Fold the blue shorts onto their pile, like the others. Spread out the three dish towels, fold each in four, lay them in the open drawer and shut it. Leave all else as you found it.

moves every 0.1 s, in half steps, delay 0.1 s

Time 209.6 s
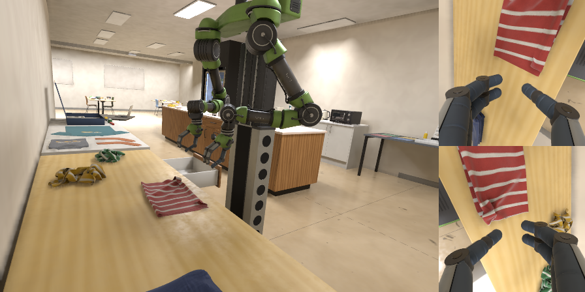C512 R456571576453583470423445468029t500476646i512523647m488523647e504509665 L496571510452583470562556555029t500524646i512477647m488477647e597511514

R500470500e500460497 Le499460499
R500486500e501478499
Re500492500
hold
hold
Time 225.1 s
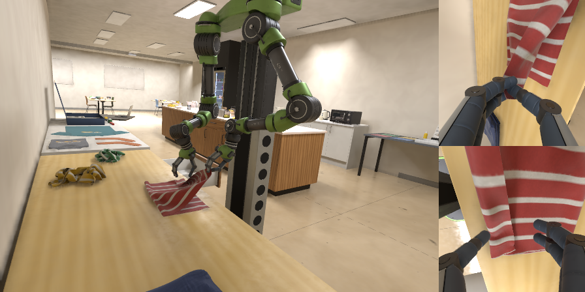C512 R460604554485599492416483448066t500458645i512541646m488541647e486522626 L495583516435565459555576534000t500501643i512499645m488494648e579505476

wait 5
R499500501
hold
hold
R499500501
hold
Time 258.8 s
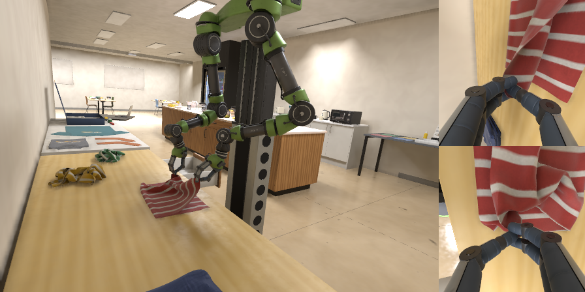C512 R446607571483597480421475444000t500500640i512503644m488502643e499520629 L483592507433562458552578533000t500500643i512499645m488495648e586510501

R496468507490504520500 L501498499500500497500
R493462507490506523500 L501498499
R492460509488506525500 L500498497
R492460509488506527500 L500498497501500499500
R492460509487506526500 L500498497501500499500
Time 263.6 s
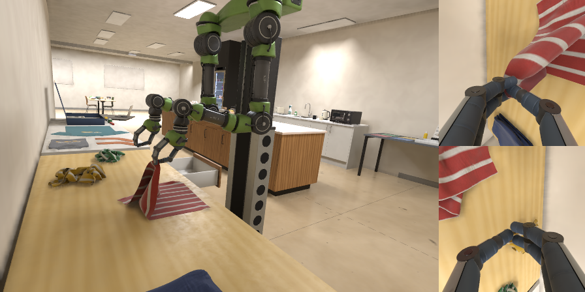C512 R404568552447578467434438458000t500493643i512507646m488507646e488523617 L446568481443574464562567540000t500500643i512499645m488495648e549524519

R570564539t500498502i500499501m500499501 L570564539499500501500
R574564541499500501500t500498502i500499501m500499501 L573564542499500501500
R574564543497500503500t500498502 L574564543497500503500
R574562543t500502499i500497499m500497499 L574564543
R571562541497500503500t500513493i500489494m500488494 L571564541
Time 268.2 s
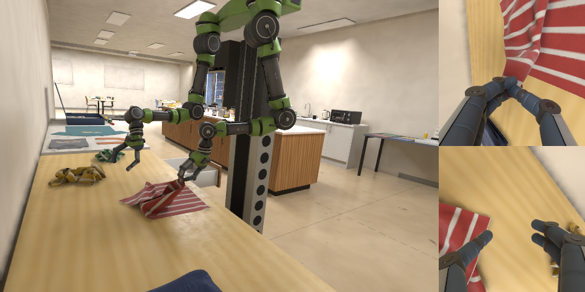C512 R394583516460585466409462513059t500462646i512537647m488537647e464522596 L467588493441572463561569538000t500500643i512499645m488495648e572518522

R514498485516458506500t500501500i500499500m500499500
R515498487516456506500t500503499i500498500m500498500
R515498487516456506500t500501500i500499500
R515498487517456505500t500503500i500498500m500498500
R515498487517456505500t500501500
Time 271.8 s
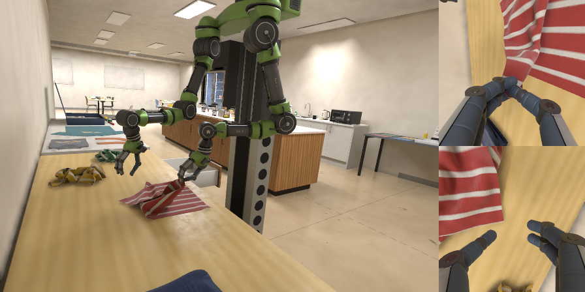C512 R403590506483594471452466419046t500468645i512531646m488531647e455524577 L467588493441572464561569538000t500500643i512499645m488495648e574525523

R501554501e500556500 Le504556501
R501556501e500558500 Le503556500
R501556501e500558500 L501498501e501558501
R501554501e500556500 L501500501e500556500
R501550501e500552500 Le497554500
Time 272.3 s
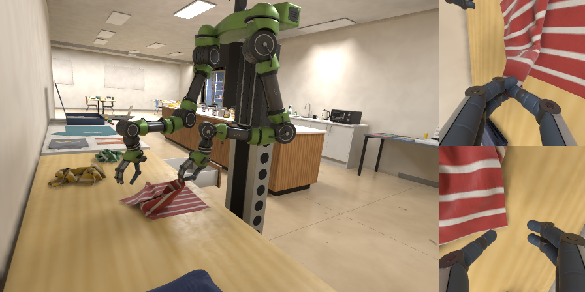C512 R403600506483594471452466419046t500468645i512531646m488531647e455533577 L467588493441572464561569538000t500500643i512499645m488495648e574534523

R501546501e500548500 Le497548500
R501540501e500542500 Le497542500
R501532501e500534500 L501500501e497536500
R501524501e500526500 Le497528500
R501516501e500518500
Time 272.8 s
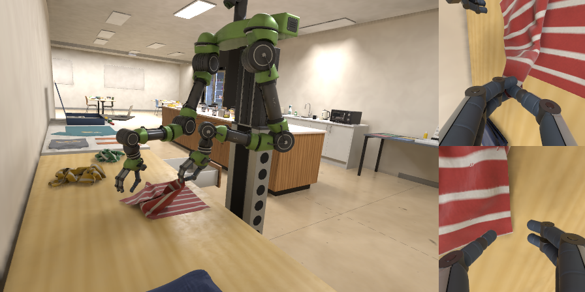C512 R403610506483594471452466419046t500468645i512531646m488531647e455543577 L467588493441572464561569538000t500500643i512499645m488495648e574545523

hold
hold
hold
hold
R500506500504500498500
R497512497510500495500
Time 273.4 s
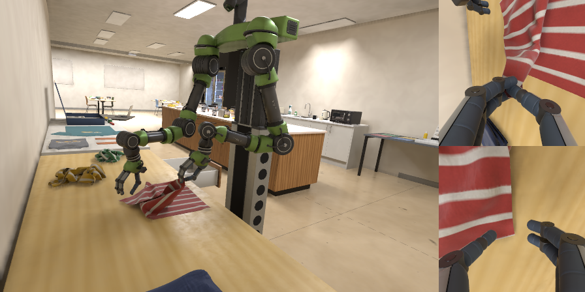C512 R403611506483594471452466419046t500468645i512531646m488531647e455545577 L467588493441572464561569538000t500500643i512499645m488495648e574546523

R494522495517500491500
R493528490522500488500
R493532490526500486500
R493530490528500485500
R495528493526500486500
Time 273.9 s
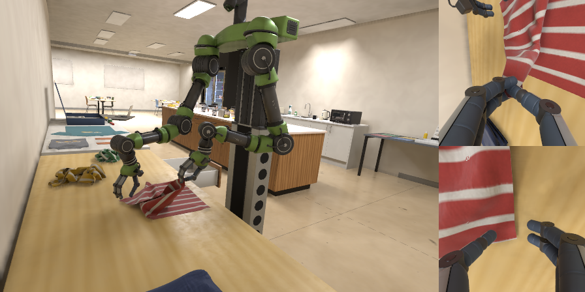C512 R402616504490598483450480416046t500468645i512531646m488531647e447536565 L467588493441572463561569538000t500500643i512499645m488495648e574546523

R497522497522500488500
R500516500518500489500
R503510503514500491500
hold
R503506506
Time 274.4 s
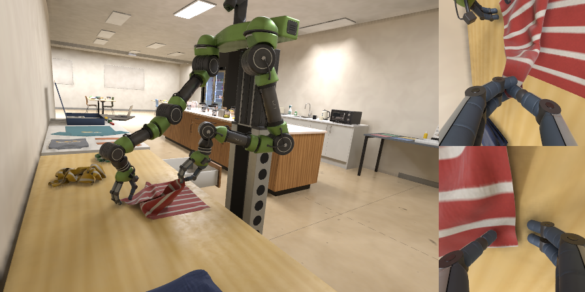C512 R402620504498600497449496414045t500469645i512531646m488531647e437520551 L467588493441572463561569538000t500500643i512499645m488495648e574546523

hold
Rt500498501
hold
Rt500497501
Rt500499501
R503504506t500503500i500497500m500497500
R505504507t500502500m500496500
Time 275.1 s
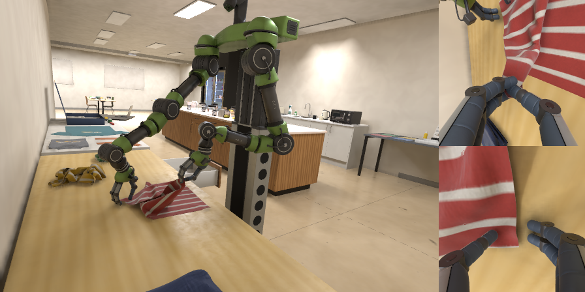C512 R402620504499600498449498414045t500470645i512531646m488531647e436519550 L467588493441572464561569538000t500500643i512499645m488495648e574546523

R505504507t500505499i500496499m500496499
R505504507t500512497i500491498m500491498
R505504507t500501500i500499500m500498500
R505502510t500506499i500494499m500493499
Rt500497502i500499501m500500501
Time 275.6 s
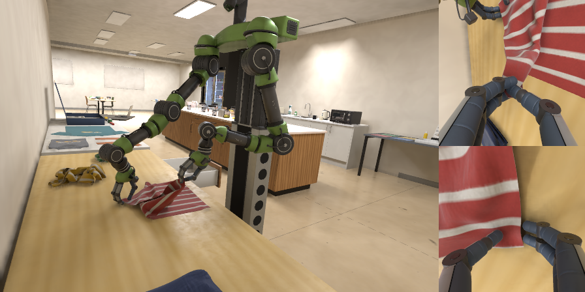C512 R402620505499600498449498414029t500478643i512524645m488524646e438522552 L467588493441572464561569538000t500500643i512499645m488495648e574546523

R505502510499500501500t500503500i500496499m500496499
Rt500512496i500489497m500489497
R505502510t500521491i500482494m500481494
R505500507t500521491i500482495m500482494
R506500508497500500500t500513495m500488496
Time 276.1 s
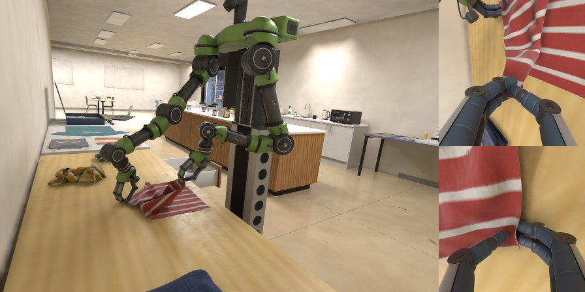C512 R403621506498600498449497414006t500490640i512513643m488513643e440525555 L467588493441572464561569538000t500500643i512499645m488495648e574546523

R505498507t500505500i500494499m500494499
R506498508t500501502i500497500m500497500
R505498510499500501500t500499503i500498501m500498501
Rt500498502i500499500
R503500508497500503500t500498502i500499500m500498500
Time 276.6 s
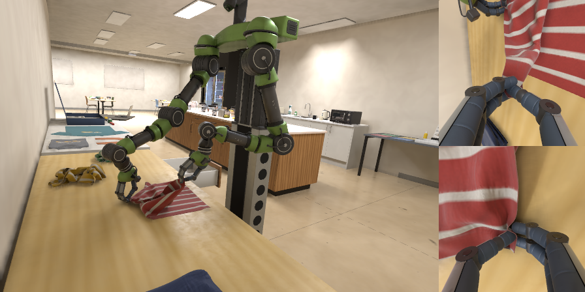C512 R404621507498600496449496414000t500497640i512509644m488508644e442529558 L467588493441572464561569538000t500500643i512499645m488495648e574546523

R505500507t500501500i500497499m500497499
R506500508t500509496i500491496m500490496
R506500508t500516491i500485493m500484492
Ri500485493
R505500507t500515491i500485493m500485493
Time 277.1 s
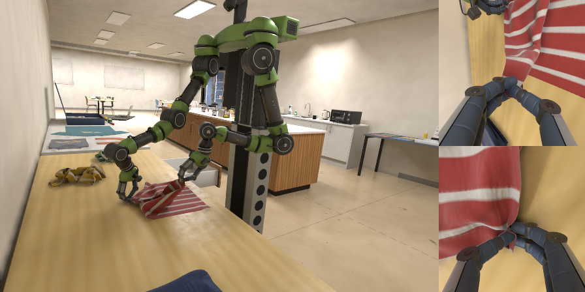C512 R404621508497600495449494414000t500497640i512508644m488507644e444532561 L467588493441572464561569538000t500500643i512499645m488495648e574546523

hold
R502500504
Rm500485493
Rt500515492
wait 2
R502496504494502503500t500515491i500485493 L499498501499500501500
R502492507488504508500 L497496500497500503500
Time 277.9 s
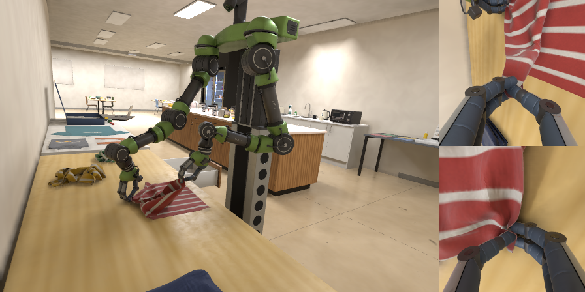C512 R405621508497600495449494414000t500498640i512507644m488506644e445533562 L467588493441572464561569538000t500500643i512499645m488495648e574546523

R502484513477506514500 L494492497495500506500
R502476515468506520500 L493490499495500509500
R504470520464508524500 L491488498495500509500
R505468518463508526500i500485493 L491488498495500509500
R504468517461510524500 L490488496492500509500
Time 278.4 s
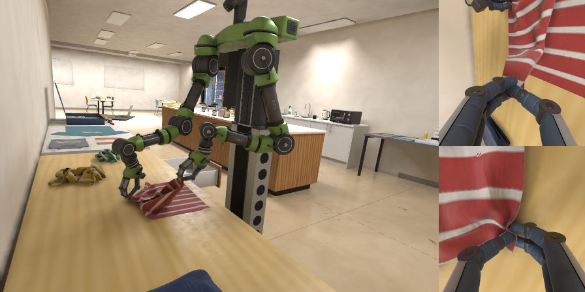C512 R404617510485597479447474419000t500498640i512506644m488506644e455545578 L466587492438568462558573537000t500500643i512499645m488495648e575546522

R502466518461510524500t500516491 L488488495492500509500
R500454527466512523500 L483484492493500510500
R497440538470514524500 L477478487495500509500
R496428545474516522500 L471472484496500507500
R495424550474518522500 L468470482495500506500
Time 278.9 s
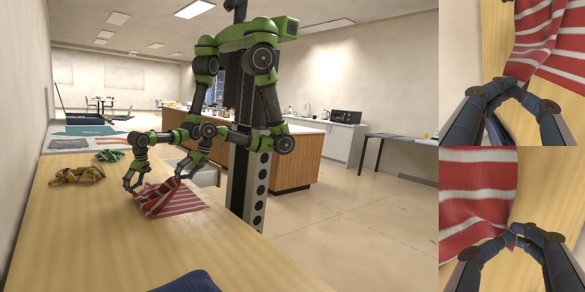C512 R404610514470587461448450431000t500498640i512506644m488506644e465550591 L463584491434563459554577534000t500500643i512499645m488495647e575546522

R494422551475520521500i500485493 L467470483495498506500
R494422551475520521500 L467470483496498507500
R495422550475520521500m500484493 L468472482496500507500
R497422551477518522500m500484492 L468470482496500507500
R498422555480518519500 L467468480495500506500
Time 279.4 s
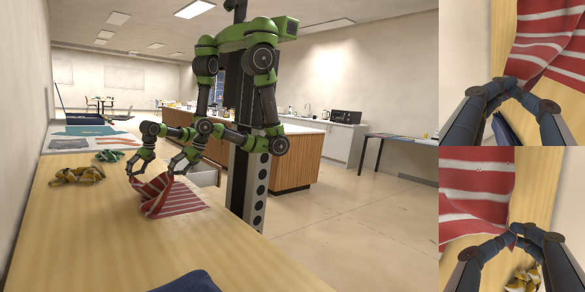C512 R403595523452574452448433447000t500498641i512506644m488505644e475553605 L456579487432559457550581532000t500500643i512499645m488495647e568548522

R498422558484518518500t500517490i500485492 L462466479495500506500
R500424562485518516500 L459466479
R500424562488518516500 L458466478497500506500
R500426565489518515500 L459466476497500506500
R500426562489518515500 L459464476
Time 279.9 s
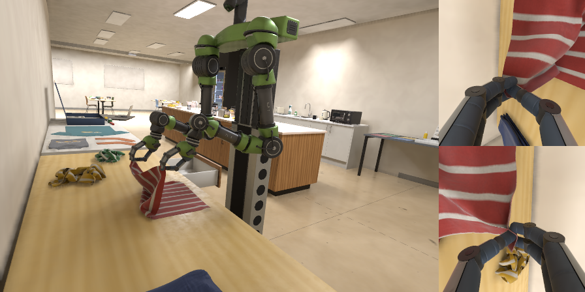C512 R402580534438562451452421462000t500498641i512506644m488505644e485553616 L449572483430556456547583529000t500500643i512499645m488496647e560550521

R492432550491516513500 L456466474497500503500
R480442533493514510500 L452470472
R464456507 L445474468
R453470486500506500500 L442480466501500499500
R458480481 L454484474
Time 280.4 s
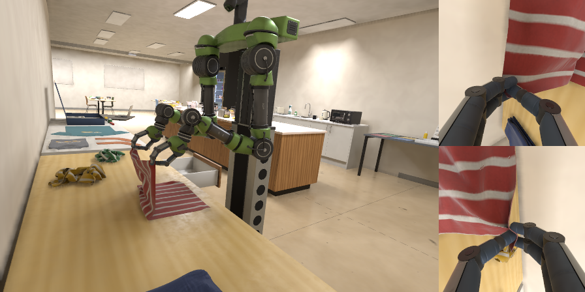C512 R399567543429554455455416471000t500498641i512506644m488505644e489552619 L439566478429554455545584528000t500500643i512499645m488496647e549553519

R477488487 L475490486
R512496508500500500500 L514496508
R548502528497500503500 L548502528499500501500
R571514541 L570512542497500503500
R578526545 L577524546
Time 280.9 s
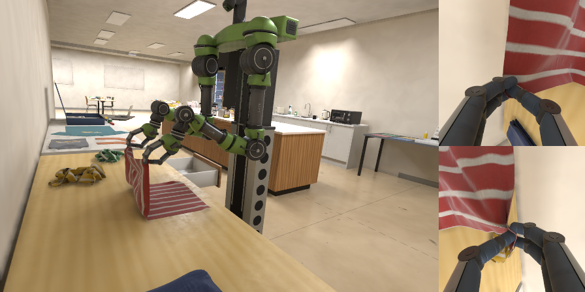C512 R396565542429554456454416471000t500498641i512506644m488505644e486553616 L436565476429555455546584529000t500500643i512499645m488496647e544553518

R576540545500500500500 L576540545500500500500
R573552542503500497500 L574554541503500497500
R571562541504500496500 L572562539503500494500
R571564541503500494500 L572564539503500494500
R573564542503500494500 L573564542503500494500
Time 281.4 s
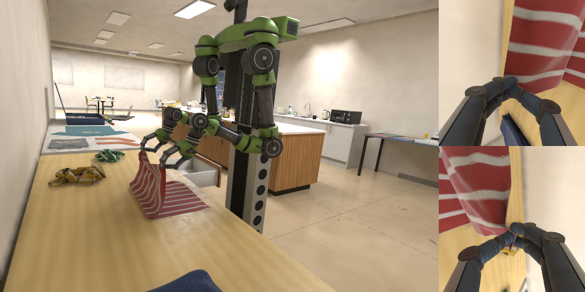C512 R411573550429555456454416471000t500498641i512506644m488505644e499548631 L450573484429555455546584529000t500500643i512499645m488496647e563550521

R573564542503500494500 L573564542504500496500
R573564542504498496500 L571564541504500496500
R570564539504498496500 L570564539505500494500
R567562537504500493500 L565562535
R562562536504500493500 L564562534504500493500
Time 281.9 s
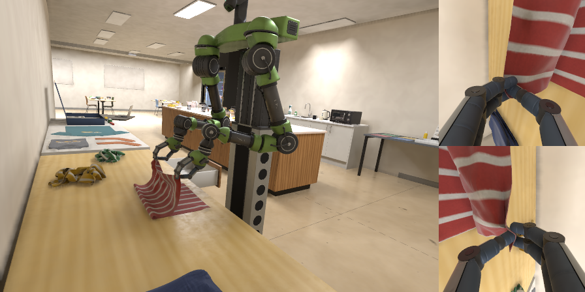C512 R426587559431558457451419469000t500498641i512506644m488505644e506540648 L466586493431559457549581531000t500500643i512499645m488496647e582542520

R561562534504500493500 L561562534504500493500
R559562533504500493500 L561562534504500493500
R559562533 L559562533505500494500
R558562534503500494500 L559562533504502496500
R555558532503500494500 L557558530504502496500
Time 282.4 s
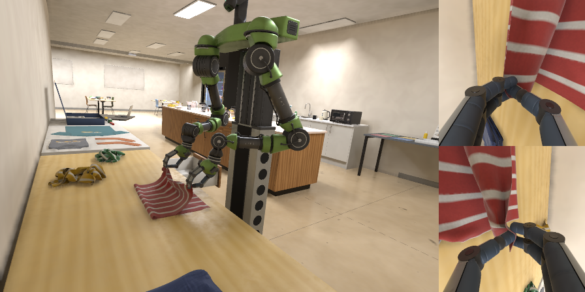C512 R437598564434562458447422467000t500498641i512506644m488505644e503536658 L477598499434562458552578533000t500500643i512499645m488496647e589538516

R551554530504500493500 L552554529503502494500
R546550526 L548550525503500494500
R543548524504498496500 L543546524503500494500
R536540520504498496500 L536540520504500496500
R529530516 L529532516
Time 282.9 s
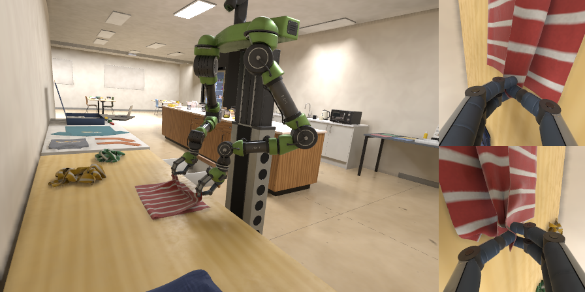C512 R447609570436565460445424466000t500498641i512506644m488505644e492533666 L487608504436565459555576534000t500500643i512499645m488495647e594534506

R517518511 L519520509503500497500
R512510505
R504504501
hold
R500500500
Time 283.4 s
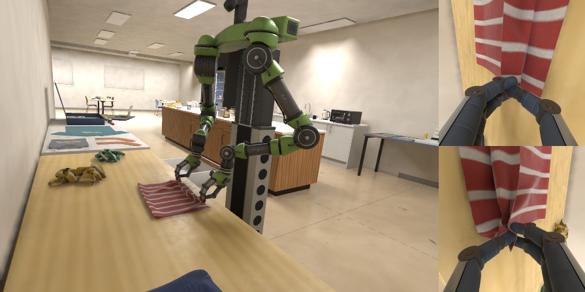C512 R451613572437567460444425464000t500498641i512506644m488505644e485532668 L491612506437567460556574536000t500500643i512499645m488495647e594533501

L500500500
hold
R500500500500502500500
R501502501 L501502501
R504506504501500499500 L507508504501500499500
R507512507503500497500 L512512508
R509514511 L515514511501500496500
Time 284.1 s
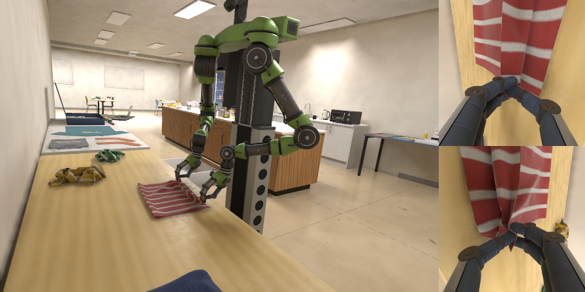C512 R452614573437567461443426464000t500498641i512506644m488505644e484532668 L492613506437567461557574536000t500500643i512499645m488495647e594533500

R509516511501500496500 L515516511501500496500
R509516511503500494500 L516516509503500494500
R510516512504500493500 L516516509504500496500
R513514512504500493500i500484492 L516514509505500494500
R513512509504500493500 L513512509505500494500
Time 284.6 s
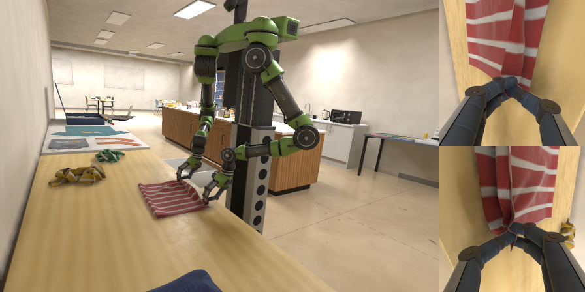C512 R453616575439570462441428463000t500498640i512506644m488505644e484532669 L494616508439569461559572537000t500500643i512499645m488495647e593533496

hold
hold
hold
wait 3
R499500499
hold
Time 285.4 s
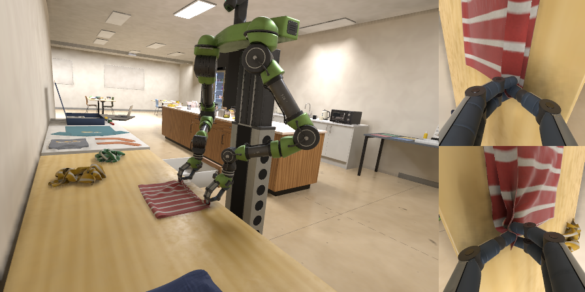C512 R455618576441572463439430462000t500498640i512506644m488505644e484532669 L496618509441572463560570538000t500500643i512499645m488495647e593533496

hold
hold
R499500499t500516491 L499498499m500523487
R497498497t500510495i500489495m500490495 Lt500485491i500512494m500517491
R496496496t500498501i500499500m500499500 L497496497t500501498i500498499m500503496
R496494496t500487504i500508502m500509502 L497494497t500508502i500494502m500498499
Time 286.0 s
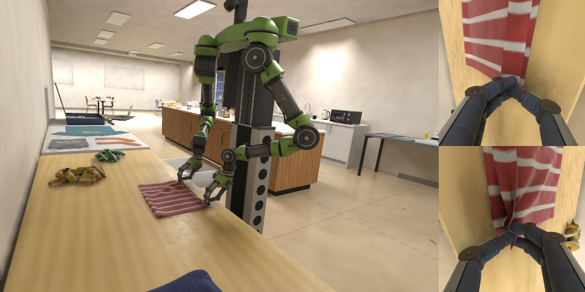C512 R455618575441572463439430462000t500498641i512506644m488505644e485532668 L496617509441572463560570538000t500500643i512499645m488495648e593533497

R496494496t500485505i500509502m500511502 L494494497t500517503i500487502m500489500
R496494496t500486505i500509502m500510502 L494494497t500513504i500493502m500493500
R494494497t500492502i500506501m500507501 L494494497t500515502i500489501m500488500
Ri500504500 Lt500504500i500496500m500496500
R500496500 L500496500t500503500i500494500m500495500
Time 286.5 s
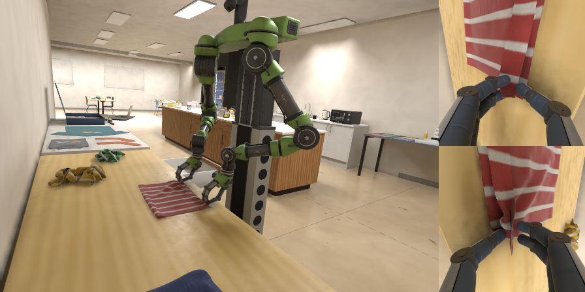C512 R454617575441572463439430462017t500482646i512516647m488516647e487532668 L495616509441572463560570538012t500516646i512488647m488487647e594533499

R507496504 L506496503m500498500
R513496507 L512496508
R519496512 L519496512
R522498515 L523496516
R525496517 L526496516i500499500
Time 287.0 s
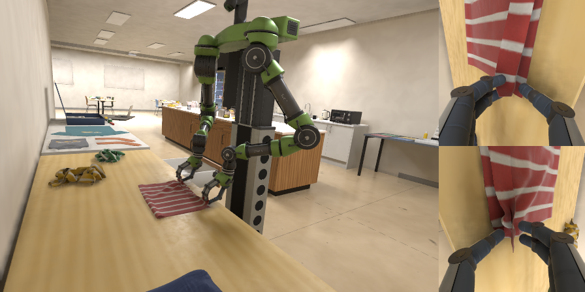C512 R456616576441572463439430462021t500480646i512518646m488518647e480531670 L497615510441572463560570538020t500519646i512482647m488482647e593532492

R528492517 L528492517
R529486519t500498500i500502500m500502500 L528486517t500502500i500498500m500498500
R526474519 L528474517
R525466517 L526466516
R519470512 L519472512
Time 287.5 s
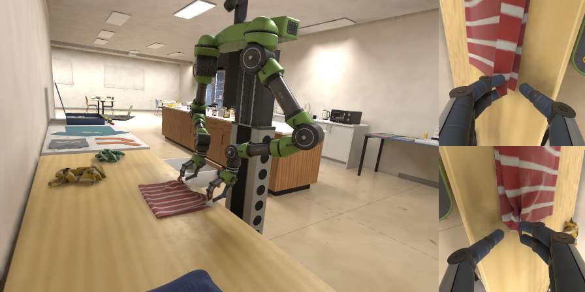C512 R460614579441572463439430462023t500479646i512519647m488519647e464529670 L501613513441572463560570538023t500520646i512481647m488480647e588530478

L510482507
hold
R501498501
hold
hold
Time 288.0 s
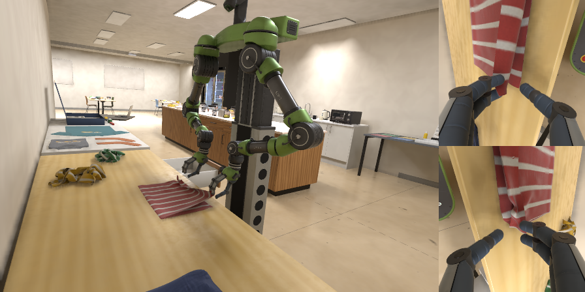C512 R463610580441572463439431462025t500478646i512520647m488520647e453527669 L504610514441572463561570538024t500521646i512480647m488480647e583528470

hold
hold
hold
R501494493500506497500i500501500m500501500
R501488484500512492500t500497500i500503500m500503500
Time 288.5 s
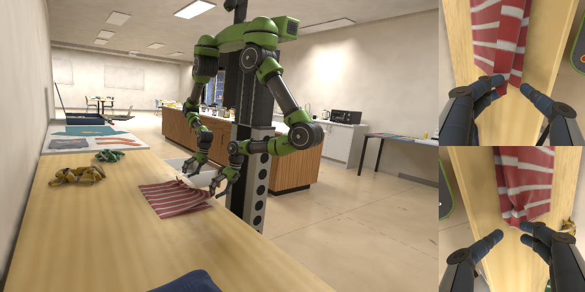C512 R463610580441572463439431462025t500478646i512520647m488520647e453527669 L504610514441572463561570538024t500521646i512480647m488480647e583528470

R502478472498522485500
R500470465496530478500i500503500m500503500
R500464456495536473500t500497500i500503500m500503500
R499462453494538471500i500503500m500503500
R498462452494540471500t500496500i500504500m500504500
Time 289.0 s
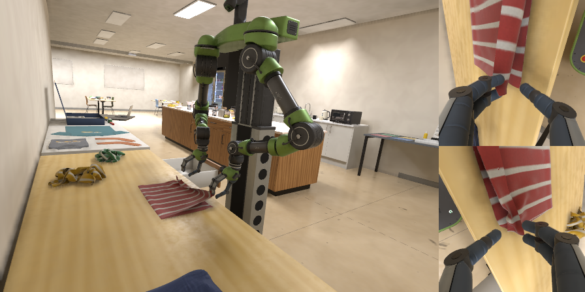C512 R463605574446579472423440477033t500474646i512525647m488525647e476531669 L504610514441572463561570538024t500521646i512480647m488480647e583528470

R498464452494540471500
R495470452492540473500t500497500i500503500m500503500
R495480452492540476500t500497500i500503500m500503500
R495490452491542478500
R497498453489542479500i500502500m500502500
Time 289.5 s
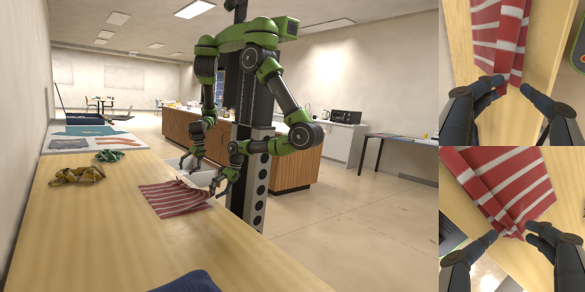C512 R462600565455587482411454503042t500470646i512529647m488529647e489538660 L504610514441572463561570538024t500521646i512480647m488480647e583528470

R497502453488544481500
R497504453486544482500t500498500i500502500m500502500
R495504452486544482500
R495504452486544482500t500498500i500502500m500502500
R495504452486544482500
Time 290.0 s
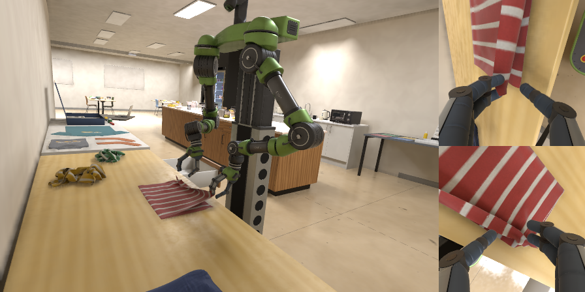C512 R462601555461591487412467533047t500468646i512531647m488531647e490542652 L504610514441572463561570538024t500521646i512480647m488480647e583528470

R497506453486544482500t500498500i500502500m500502500
R497506453486544482500
R497504453486542482500t500497500i500502500m500503500
R495504452486542482500i500502500
R495504452486544482500i500503500
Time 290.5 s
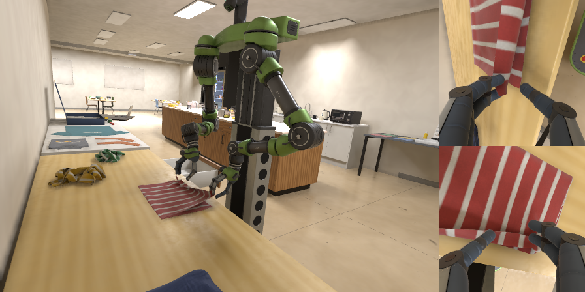C512 R461602547468594489421480558051t500465646i512533647m488534647e490545646 L504610514441572463561570538024t500521646i512480647m488480647e583528470

R495504452486544482500i500502500
R495504455488544484500t500499500i500502500m500502500
R497504459489536485500
R499504469492528488500
R499502480494518492500
